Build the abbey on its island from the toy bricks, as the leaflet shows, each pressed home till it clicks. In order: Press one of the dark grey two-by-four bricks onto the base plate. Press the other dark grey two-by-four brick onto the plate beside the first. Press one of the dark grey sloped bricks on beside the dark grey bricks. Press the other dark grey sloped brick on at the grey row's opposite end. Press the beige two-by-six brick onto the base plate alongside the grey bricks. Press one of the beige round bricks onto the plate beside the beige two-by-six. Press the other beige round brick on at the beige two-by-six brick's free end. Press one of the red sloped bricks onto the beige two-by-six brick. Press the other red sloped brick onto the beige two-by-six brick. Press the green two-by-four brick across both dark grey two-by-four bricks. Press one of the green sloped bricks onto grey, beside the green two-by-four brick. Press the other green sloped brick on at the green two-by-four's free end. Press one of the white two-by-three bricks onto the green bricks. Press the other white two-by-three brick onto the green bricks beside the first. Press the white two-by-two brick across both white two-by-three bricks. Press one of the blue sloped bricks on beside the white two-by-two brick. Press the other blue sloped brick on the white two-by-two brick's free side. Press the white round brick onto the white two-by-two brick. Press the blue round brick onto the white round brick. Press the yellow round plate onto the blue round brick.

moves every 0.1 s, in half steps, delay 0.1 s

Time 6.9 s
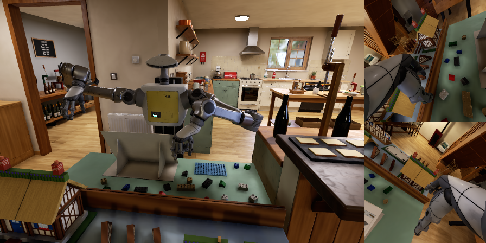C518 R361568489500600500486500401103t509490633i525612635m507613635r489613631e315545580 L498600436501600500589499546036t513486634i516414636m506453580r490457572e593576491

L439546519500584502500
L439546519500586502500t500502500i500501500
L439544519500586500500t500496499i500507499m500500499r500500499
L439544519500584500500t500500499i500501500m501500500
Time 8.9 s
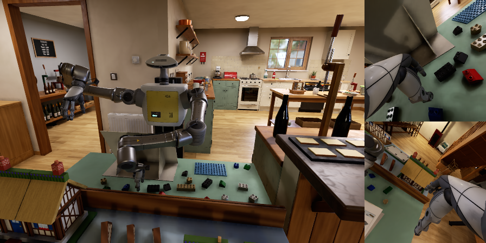C518 R361568489500600500486500401103t509490633i525612635m507613635r489613631e315545580 L447648451501600500495500400032t513483634i516416635m506453580r490457572e516583466

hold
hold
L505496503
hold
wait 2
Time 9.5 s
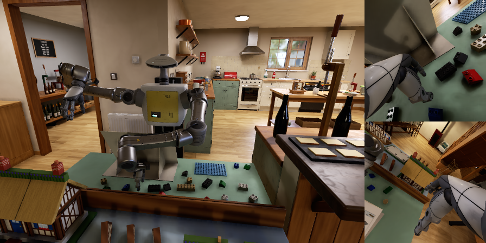C518 R361568489500600500486500401103t509490633i525612635m507613635r489613631e315545580 L448648451500600500495500400032t513483634i516416635m506453580r490457572e517583466

L502488502500500502500
L507478505500498502500
L524466509500494502500
L544462513500492500500
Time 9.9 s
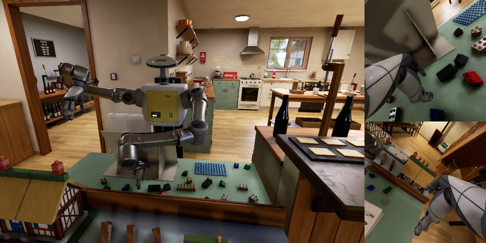C518 R361568489500600500486500401103t509490633i525612635m507613635r489613631e315545580 L448645451500600500496500400032t513483634i516416635m506453580r490457572e518583466

L565474519500490500500
L572496522500488500500
L557522517
L533536510502496500500e524516507
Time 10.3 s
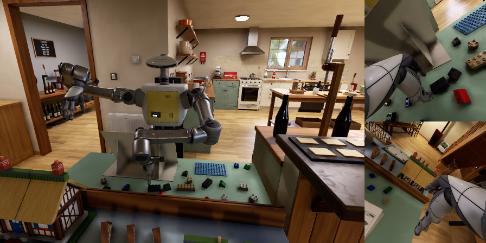C518 R361568489500600500486500401103t509490633i525612635m507613635r489613631e315545580 L461642455499600499503499400032t513483634i516416635m506453580r490457572e534582465

L513534505
L505522503
hold
hold
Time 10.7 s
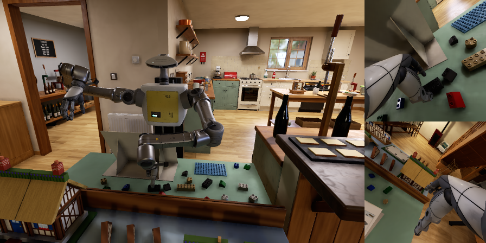C518 R361568489500600500486500401103t509490633i525612635m507613635r489613631e315545580 L464648455500600500504500400032t513483634i516416635m506453580r490457572e538585467

L502498502
hold
L500500502t500499500i500502500
L500508500t501496500i500505500
L498518500
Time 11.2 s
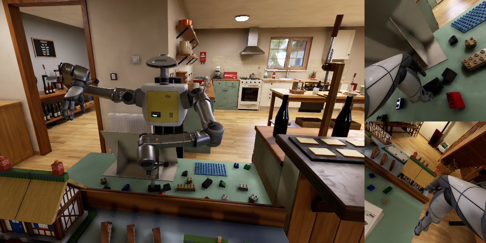C518 R361568489500600500486500401103t509490633i525612635m507613635r489613631e315545580 L464648455500600500504500400032t513483634i517416635m506453580r490457572e538585467

L500526500498500500500t501496500i500505500
L500528502t501496500i500505500
L500522502i500505500
L500512502t501496500i500505500
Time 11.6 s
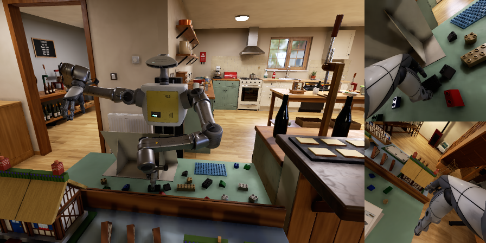C518 R361568489500600500486500401103t509490633i525612635m507613635r489613631e315545580 L463653455500600500504500400025t514478634i517422635m506453580r490457572e537588467

L502504502t500496500i499505500
Li499505500
Lt501496500i500505500
Lt500496500i500506500
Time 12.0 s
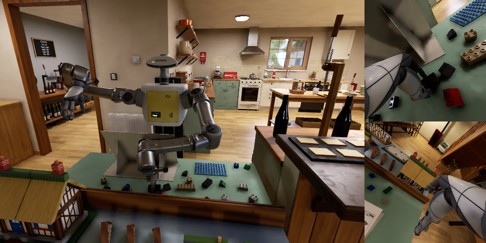C518 R361568489500600500486500401103t509490633i525612635m507613635r489613631e315545580 L463655455500600500504500400018t515474634i516427636m506453580r490457572e536589468

Lt500493499i501509498r500500499
Lt502476493i504524491m500500497r500500497
Lt504461484i507538481
Lt506456480i508540478m500500496r500500497
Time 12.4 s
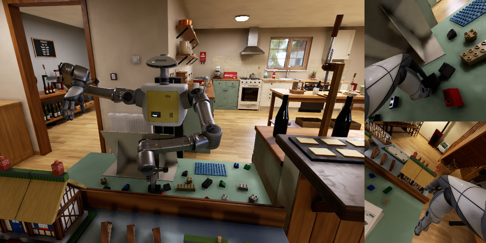C518 R361568489500600500486500401103t509490633i525612635m507613635r489613631e315545580 L463655455500600500504500400014t515473634i517431635m506453579r490457570e536589468

Lt505456480i507541478m500500497r500500497
L500488502t505456480m500500497r500500497
L502474502500498500500t505457481i508542478m500500497r500500497
L508454500500494500500t505458481m500500497r500500497
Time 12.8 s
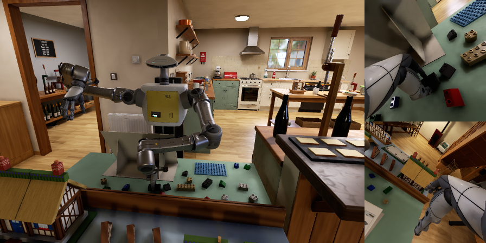C518 R361568489500600500486500401103t509490633i525612635m507613635r489613631e315545580 L463654455500600500504500400013t515470634i517430635m507453575r490457566e536589468

L518440498500490500500t505458481m500500497r500499497
L548438494502474500500t505458481m500500497r500499497e561464499
L580442489502458500500t505458481m500500497
L605450486500442500500t505458481m500499497r499499498
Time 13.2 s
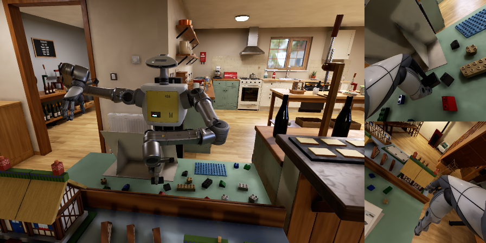C518 R361568489500600500486500401103t509490633i525612635m507613635r489613631e315545580 L470642454500600500518500402013t515471634i516430635m507453571r490456562e544583467

L615456484500430500500t505458481
L615464484502424502500t505458481m500499498r500499499
L611468485502422502500t505458481r500498499e629464569
L607470484500420500500t505458481
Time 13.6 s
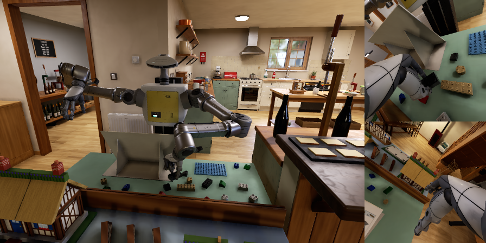C518 R361568489500600500486500401103t509490633i525612635m507613635r489613631e315545580 L493633450500600500564500424014t515471634i516430635m507452568r489455561e573577476

L603470485500420500500t505458481
L603472487500422500500t505458481
L603474487500422500500t505458481
L605474486500420502500t505458481
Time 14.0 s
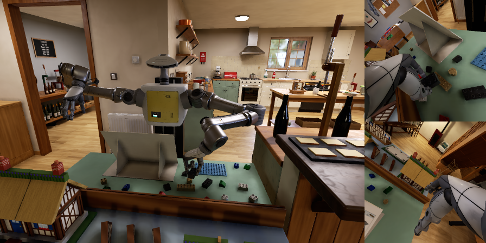C518 R361568489500600500486500401103t509490633i525612635m507613635r489613631e315545580 L515627446501600500596499472014t515471634i516430635m507452567r489453560e598568494

L609472483500420502500t505458481
L611470485500424500500t505458481e552430591
L613468484500428500500t505458481e538428582
L607470484500438500500t505458481
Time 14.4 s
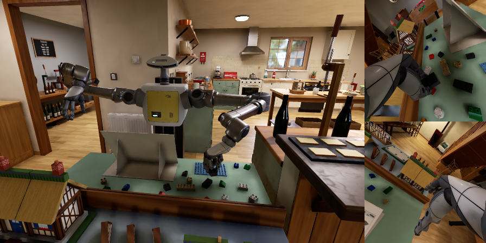C518 R361568489500600500486500401103t509490633i525612635m507613635r489613631e315545580 L538621443500600500596500529014t515471634i516430635m507452567r489453560e612555514

L593476487500452498500t505458481
L575480488500466498500t505458481
L560484494500478498500t505458481
L542488495t505458481
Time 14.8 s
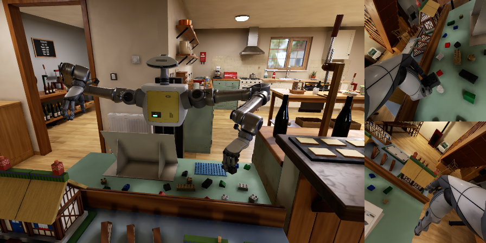C518 R361568489500600500486500401103t509490633i525612635m507613635r489613631e315545580 L557617439500600501581500559014t515471634i516430635m507452567r489453560e617544527

L526490499t505458481
L512496499500500500500t505458481
Lt505458481
Lt505458481
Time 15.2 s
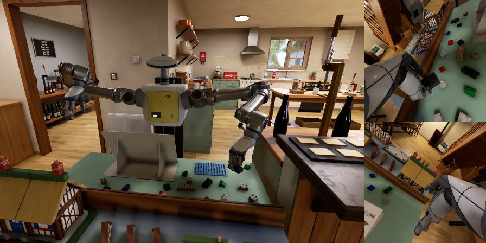C518 R361568489500600500486500401103t509490633i525612635m507613635r489613631e315545580 L562615439500600501579500561014t515471634i516430635m507452567r489453560e617542529

Lt505458481
Lt505458481
Lt505458481
L498498502t505458481
Lt505458481
Lt505458481
Lt505458481
Lt505458481
Lt505458481
R498496502 L498496502t505458481
R498486502e500486500 L498486502t505458481e500488498
R501474504e500472500 L500474502t505458481e500474498
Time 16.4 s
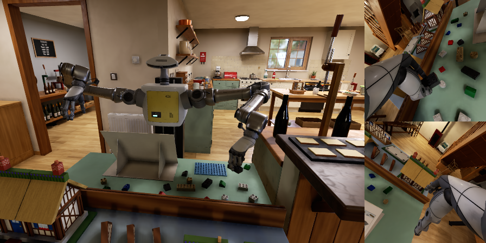C518 R361567489500600500486500401103t509490633i525612635m507613635r489613631e315545580 L561615439500600501580500561014t515471634i516430635m507452567r489453560e617542529

R501462504e500460500 L500462502t505458481e500464498
R501454504e502452500 L500452502t504458481e500460498
R498450502e502448500 L500448502t504458481e500460500
R498454502e500452500 L500452502t504458481e500460498
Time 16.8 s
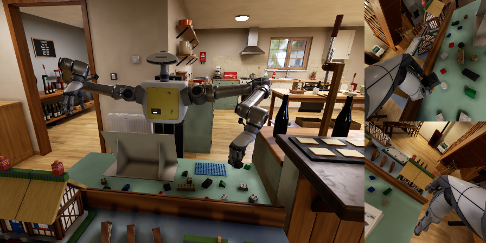C518 R361560489500600500486500401103t509490633i525612635m507613635r489613631e315538580 L561608439500600500580500561014t515471634i516430635m507452567r489453560e617534529

R500454502e500452500 L500454502t504458481e500458498
R501454504e500454500 L500454502t504458481e500460498
R499458504e500458500 L500458502t504458481e500462498
R499460504e500458500 L500460502t504458481e499462496
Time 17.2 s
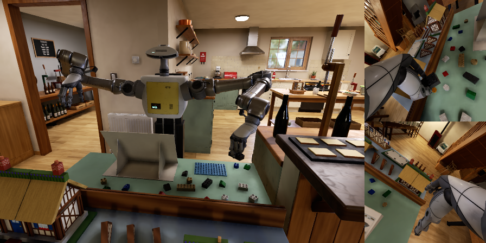C518 R361550489500600500486500401103t509490633i525612635m507613635r489613631e315528580 L561598439500600500580500561014t515471634i516430635m507452567r489453560e617525529

R500458502e500454500 L498458502t504458481e499462496
R500456502e500454500 L498456502t504458481e500462498
R501458504e500456500 L500458502t504458481e500462498
R499458504e500456500 L500456502t504458481e500460498
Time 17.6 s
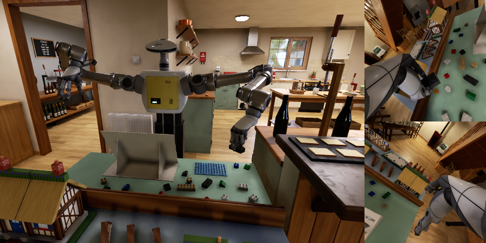C518 R361541489500600500486500401103t509490633i525612635m507613635r489613631e315519580 L561589439500600501580500561014t515471634i516430635m507452567r489453560e617516529

R498458502e500456500 L500456502t504458481e500460498
R498460502e500458500 L500460502t504458481e500464498
R501460504e500458500 L500460502t504458481e500466498
R501464504e500460500 L500462502t504458481e499466496
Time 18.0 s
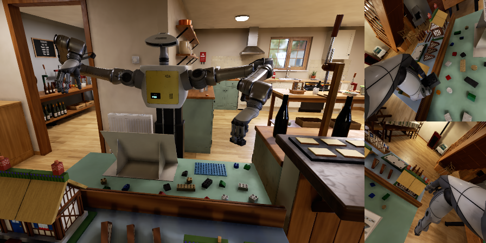C518 R361533489500600500486500401103t509490633i525612635m507613635r489613631e315510580 L561581439500600500580500561014t515471634i516430635m507452567r489453560e617508529

R501472504e498468500 L500472502t504458481e499468496
R498484502e498480498 L500484502t504458481e501480496
R498494502 Lt504458481
L498498502t504458481
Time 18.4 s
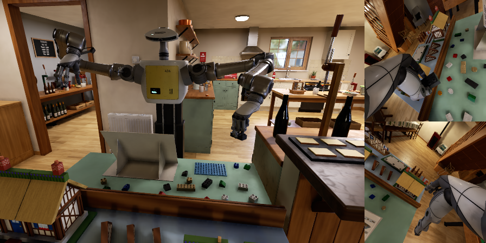C518 R361527489500600500486500401103t509490633i525612635m507613635r489613631e315504580 L561575439500600500580500561014t515471634i516430635m507452567r489453560e617501529

Lt504458481
Lt504458481
Lt504458481
L499504506498498500500t504458481
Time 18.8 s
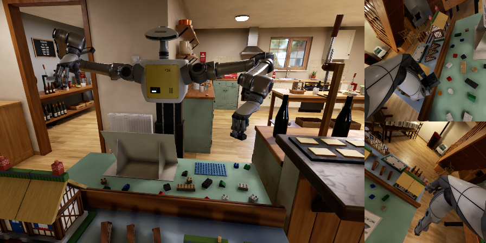C518 R361527489500600500486500401103t509490633i525612635m507613635r489613631e315504580 L561575439500600501580500561014t515471634i516430635m507452567r489453560e617501529

L495512513t504458481
L488528529498494500500t504458481
L482546543500488500500t504458481
L477562556500482498500t504458481
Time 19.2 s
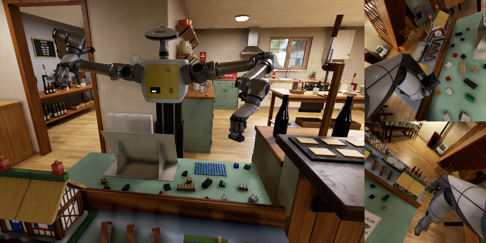C518 R361527489500600500486500401103t509490633i525612635m507613635r489613631e315504580 L560580442500600500577500563014t515471634i516430635m507452567r489453560e617500530

L472570563500478498500t504458481
L468576570498476500500t504458481
L465576569498474502500t504458481
L467574568498472502500t504458481
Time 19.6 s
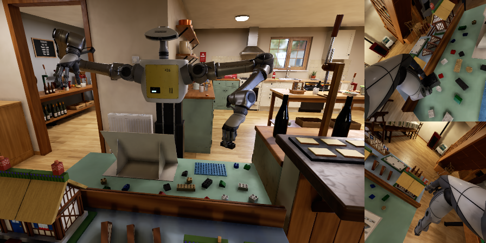C518 R361527489500600500486500401103t509490633i525612635m507613635r489613631e315504580 L554595456501600500566499575014t515471634i516430635m507452567r489453560e619503535

L468580570498468500500t504458481
L463586575498464500500t504458481
L463590579498462500500t504458481
L463592579498462500500t504458481e493642546
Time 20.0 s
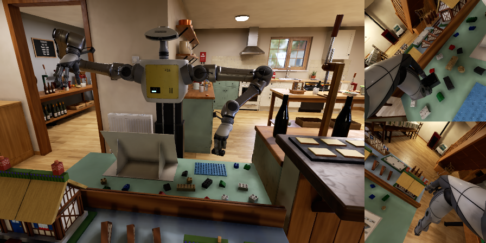C518 R361527489500600500486500401103t509490633i525612635m507613635r489613631e315504580 L546613471501600500546500589014t515471634i516430635m507452567r489453560e622521540

L463594579500464500500t504458481
L465594575500466500500t504458481
L467592568500472500500t504458481
L472586561500478500500t504458481
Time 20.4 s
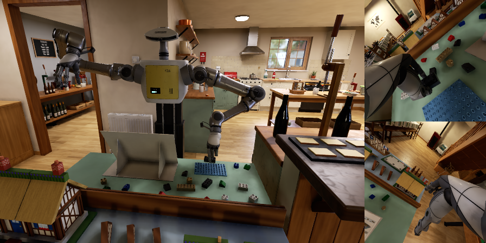C518 R361527489500600500486500401103t509490633i525612635m507613635r489613631e315504580 L539633487500600500521500598014t515471634i516430635m507452567r489453560e618552552

L479574547500486500500t504458481
L486562532500492500500t504458481e472550530
L493546516t504458481
L499530506t504458481
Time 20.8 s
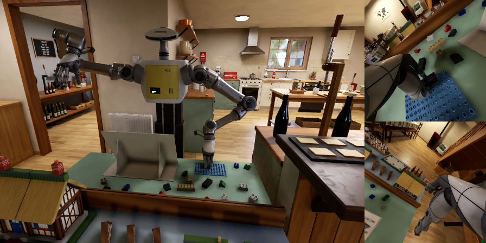C518 R361527489500600500486500401103t509490633i525612635m507613635r489613631e315504580 L535648496500600500512500599014t515471634i516430635m507452567r489453560e611569563

L500516502t504458481
Lt503458481
Lt503458481
Lt503458481
Lt503458481
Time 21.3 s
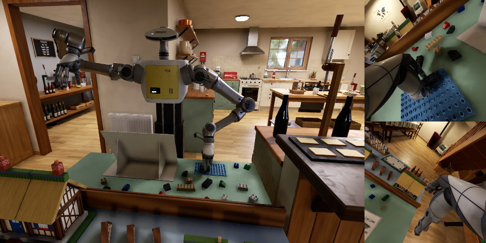C518 R361527489500600500486500401103t509490633i525612635m507613635r489613631e315504580 L535651496500600500512500599014t515471634i516430635m507452567r489453560e609572565

Lt503458481
L502498500t503458481
Lt503458481
Lt503458481
L502498502t503458481
Lt503458481
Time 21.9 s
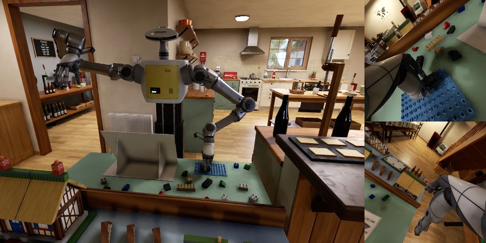C518 R361527489500600500486500401103t509490633i525612635m507613635r489613631e315504580 L535651496500600500512500599014t515471634i516430635m507452567r489453560e609572564

Lt503458481
L500502502t503458481
L502510500500498500500t503458481
L504512499t503458481
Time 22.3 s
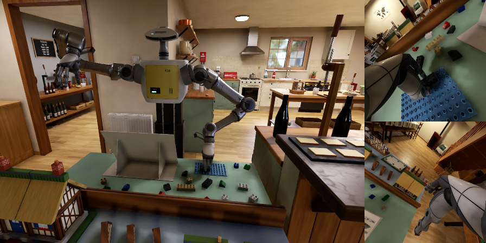C518 R361527489500600500486500401103t509490633i525612635m507613635r489613631e315504580 L535652496500600500512500599014t515471634i516430635m507452567r489453560e609571564

L504508497t503458481
Lt503458481
L498502498t503458481
L496502503t503458481
